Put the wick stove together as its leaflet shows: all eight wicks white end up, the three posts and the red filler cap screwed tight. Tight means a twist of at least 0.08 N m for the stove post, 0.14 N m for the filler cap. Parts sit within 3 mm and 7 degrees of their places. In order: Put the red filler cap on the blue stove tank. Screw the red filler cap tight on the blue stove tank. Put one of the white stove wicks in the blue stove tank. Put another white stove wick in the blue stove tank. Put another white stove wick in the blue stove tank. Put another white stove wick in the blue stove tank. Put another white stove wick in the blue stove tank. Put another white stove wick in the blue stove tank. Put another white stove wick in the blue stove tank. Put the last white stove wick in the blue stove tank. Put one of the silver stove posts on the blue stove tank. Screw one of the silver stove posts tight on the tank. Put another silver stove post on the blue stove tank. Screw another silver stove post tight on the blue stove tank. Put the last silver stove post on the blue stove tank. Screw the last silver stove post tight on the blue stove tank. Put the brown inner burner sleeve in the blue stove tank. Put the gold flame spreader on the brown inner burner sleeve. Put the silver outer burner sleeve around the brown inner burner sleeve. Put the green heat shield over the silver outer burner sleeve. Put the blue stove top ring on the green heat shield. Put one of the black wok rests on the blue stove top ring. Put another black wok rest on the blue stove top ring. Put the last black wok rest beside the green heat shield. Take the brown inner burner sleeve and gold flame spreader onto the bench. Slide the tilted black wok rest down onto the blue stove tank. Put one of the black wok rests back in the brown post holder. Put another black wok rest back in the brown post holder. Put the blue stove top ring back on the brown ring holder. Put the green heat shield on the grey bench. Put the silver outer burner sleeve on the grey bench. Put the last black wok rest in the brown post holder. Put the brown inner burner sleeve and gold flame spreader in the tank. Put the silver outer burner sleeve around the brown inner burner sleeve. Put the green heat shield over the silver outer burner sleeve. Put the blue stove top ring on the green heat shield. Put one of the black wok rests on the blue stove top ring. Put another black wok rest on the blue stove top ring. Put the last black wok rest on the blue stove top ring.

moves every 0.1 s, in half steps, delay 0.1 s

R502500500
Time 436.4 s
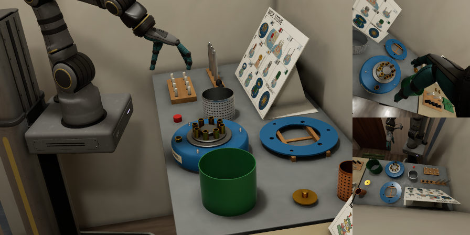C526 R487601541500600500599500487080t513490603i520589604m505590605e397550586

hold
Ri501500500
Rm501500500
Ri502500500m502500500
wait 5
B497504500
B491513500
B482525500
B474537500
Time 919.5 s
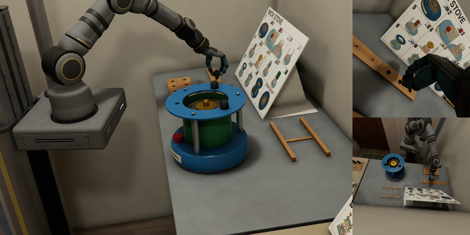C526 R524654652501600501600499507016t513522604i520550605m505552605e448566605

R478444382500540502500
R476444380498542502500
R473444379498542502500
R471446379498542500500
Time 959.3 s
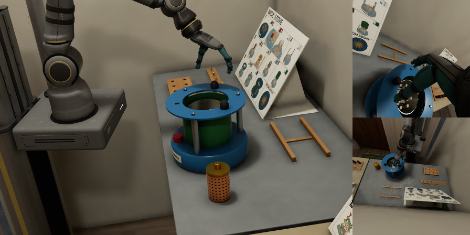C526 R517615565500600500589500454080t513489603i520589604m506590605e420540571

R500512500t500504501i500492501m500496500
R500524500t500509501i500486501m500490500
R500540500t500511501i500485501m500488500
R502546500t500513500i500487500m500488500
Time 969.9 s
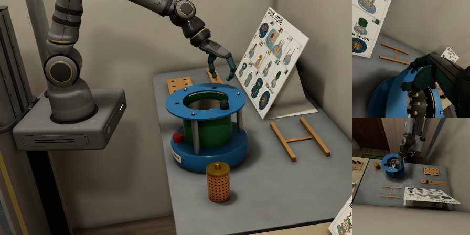C526 R523622565501600501586500448034t512516604i520563606m505564605e428542572

R493462365498522500500
R494468381500520500500
R496476401500518500500
R498484419500514500500
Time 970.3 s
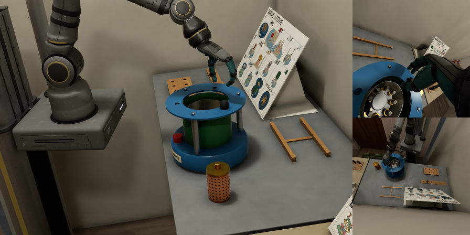C526 R521615541501600501578500437034t512516604i520563606m505564605e426542568

R499494443
R498506462498506500500
R500508480
R500508490
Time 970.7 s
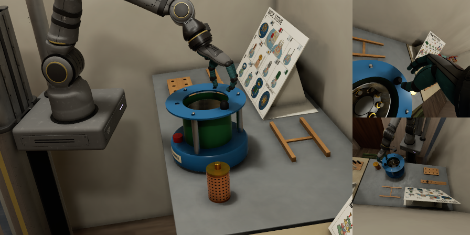C526 R521615531500600500574500433034t512516604i520563606m505564605e428542566

hold
R500502498
hold
hold
R502510500
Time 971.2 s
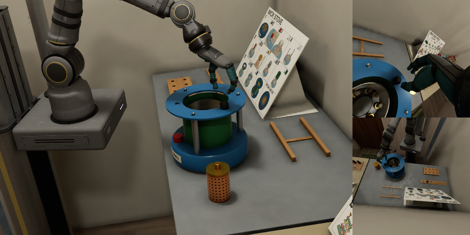C526 R521616531500600500574500433034t512516604i520563606m505564605e428542566

R502524500
R502538500
R502544500
R502546502
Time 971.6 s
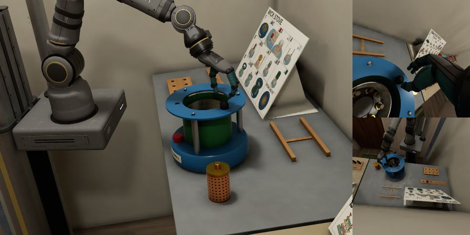C526 R521620531500600500574500433034t512516604i520563606m505564605e430543566

R502542502t500503500i500496500m500497500
R502534500502500502500t500505500i500494500m500495500
R500524500
R500512498t500505500i500494500m500495500
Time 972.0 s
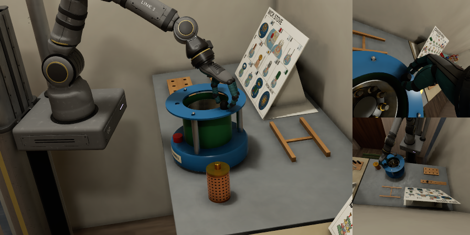C526 R522627531500600501574500433028t512519604i520559606m505560605e433544566

Rt500504500i500494500m500495500
Rt500504500i500494500m500495500
Rt500504500i500494500m500495500
Rt500501500i499498500m500499500
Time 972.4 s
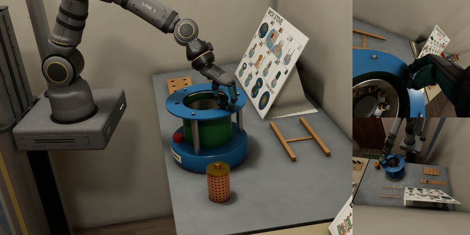C526 R521628531500600501574501433019t512522605i521553606m505555606e434545566

Rt501506499i499496499m500498499
Rt501511497i498495498m500496498
Rt502515495i499493497m500494497
hold
Rt501514496i499491498m500493498
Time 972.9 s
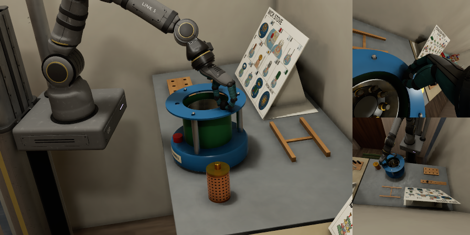C526 R521628531500600501574501433017t513524604i520553606m505554605e434545566

hold
Ri498491498
hold
R500490500
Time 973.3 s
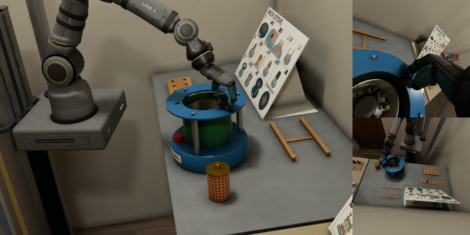C526 R521628531500600501574501433016t512524604i521552606m505554605e434545566

R500476500
R500458500
R501450504
R502456520500498500500
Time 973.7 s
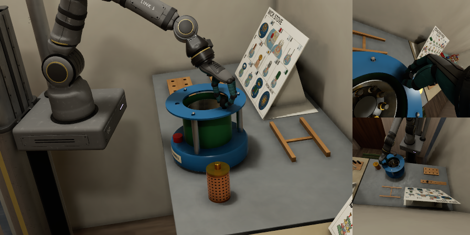C526 R521625531500600501574501433016t512524604i520552606m505554605e432544566

R504472538500494500500
R504488560500490500500
R505498575500488500500
R507502593500484500500
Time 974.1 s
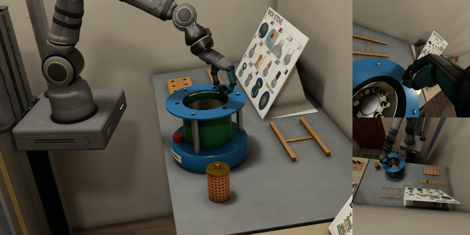C526 R522619537500600501576501435016t512524604i520552606m505554605e429543567

R509504604500482500500
R509504616500480500500
R509504623500480500500
R509508625500480500500
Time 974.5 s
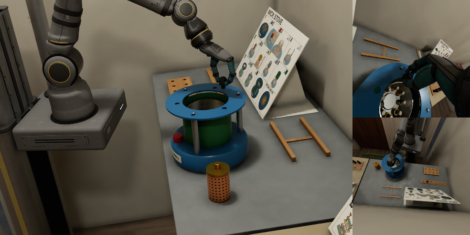C526 R523620555500600501582500443016t512524604i520552606m505554605e428542570

R507514625500480500500
R509528623502480500500
R508538621502480500500
R509552614502480500500
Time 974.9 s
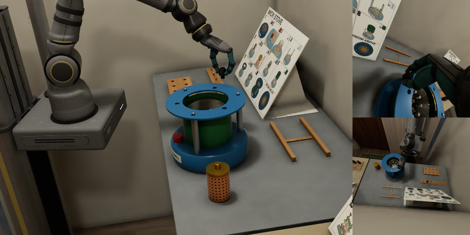C526 R524622577500600500589500454016t512524604i520552606m505554605e429543574

R508560611500482500500e542522528
R507566607500482500500
R507566607500482500500
R508566609502482500500
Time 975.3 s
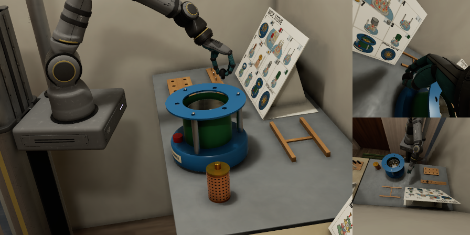C526 R526632597500600500593500464016t512524604i520552606m505554605e437547580

R508564609502482500500
R507564607502482500500
R507564603500482500500
R507560595500484498500
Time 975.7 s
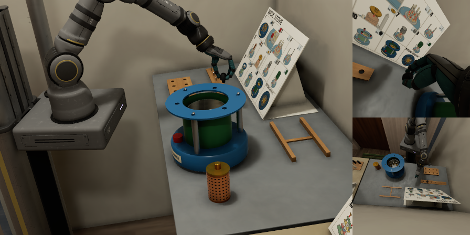C526 R527644617499600501597501474016t512524604i520552606m505554605e444553588

R505554587502486498500
R505546573502488498500
R504540560502490500500
R502532540500492500500
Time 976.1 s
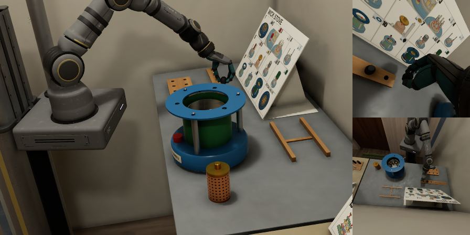C526 R528654633500600500599500483016t512524604i520552606m505554605e450562597

R501526524
R500518512
R501510504
R502504500
